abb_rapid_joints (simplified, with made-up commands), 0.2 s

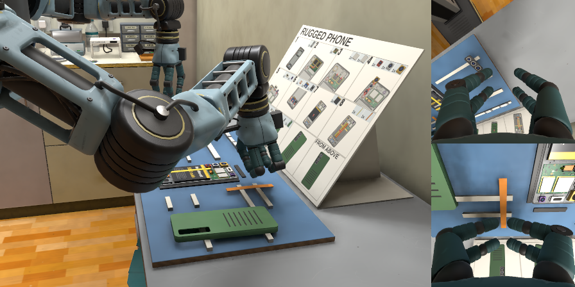R joints 53 22 -60 88 -134 94 142, 530 -84 41, 19 1 -98, 0 100 1, 10, tips 19 -13 109, 19 13 109, -19 13 109, -19 -13 109. L joints 60 73 -62 121 -98 93 106, 402 295 116, 0 0 -100, 50 87 0, 34, tips 19 25 131, 19 -25 131, -19 -25 131, -19 25 131. Torso joints 757. Base. Camera 264 -749 384, 23 90 -36, 97 -24 2
T_ROB_R: MoveAbsJ [52.8,21.8,-59.8,88.3,-133.8,94.0,142.5], v10, fine, tool0;
T_ROB_R: g_MoveTo 9.9;
T_ROB_R: Set_thumb [18.6,-12.9,109.0];
T_ROB_R: Set_index [18.6,13.2,108.7];
T_ROB_R: Set_middle [-18.6,12.8,108.8];
T_ROB_R: Set_ring [-18.6,-13.0,108.6];
T_ROB_L: MoveAbsJ [59.9,73.2,-62.3,121.1,-98.0,93.1,105.9], v10, fine, tool0;
T_ROB_L: g_MoveTo 34.0;
T_ROB_L: Set_thumb [18.6,25.3,131.3];
T_ROB_L: Set_index [18.6,-24.9,130.6];
T_ROB_L: Set_middle [-18.6,-25.1,131.0];
T_ROB_L: Set_ring [-18.6,24.9,130.7];
Set_torso [757.0];
Set_base [0.0,0.0,0.0];

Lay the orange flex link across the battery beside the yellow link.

T_ROB_R: MoveAbsJ [52.2,21.7,-60.3,87.8,-134.4,93.0,142.5], v30, fine, tool0;
T_ROB_R: g_MoveTo 10.1;
T_ROB_R: Set_thumb [18.6,-13.0,109.3];
T_ROB_R: Set_index [18.6,13.3,109.2];
T_ROB_R: Set_middle [-18.6,13.0,109.4];
T_ROB_R: Set_ring [-18.6,-13.2,109.1];
T_ROB_L: g_MoveTo 34.4;
T_ROB_L: Set_thumb [18.6,25.3,131.6];
T_ROB_L: Set_index [18.6,-25.3,130.7];
T_ROB_L: Set_middle [-18.6,-25.4,130.6];
T_ROB_L: Set_ring [-18.6,25.3,130.7];
Set_base [-0.1,0.1,0.0];
